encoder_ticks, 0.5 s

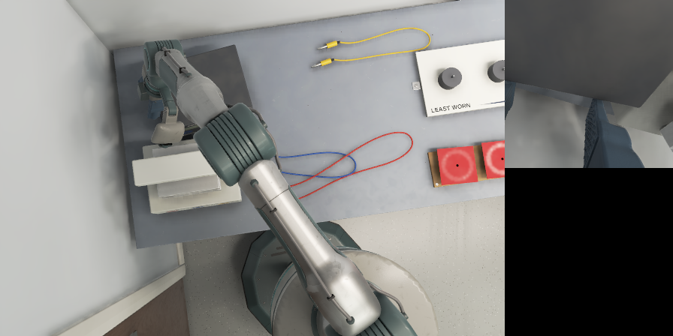R joints -24 73 64 30 51 -92, 607 358 1024, -22 32 -92, -97 -13 19, 75. Torso joints 495. Base. Camera 269 157 2311, 11 -2 -99, -21 -98 -1
1777,2879,2773,2384,2632,998,75,495,0,0,2048

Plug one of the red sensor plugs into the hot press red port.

1753,2890,2744,2310,2639,1086,75,495,0,1,2051
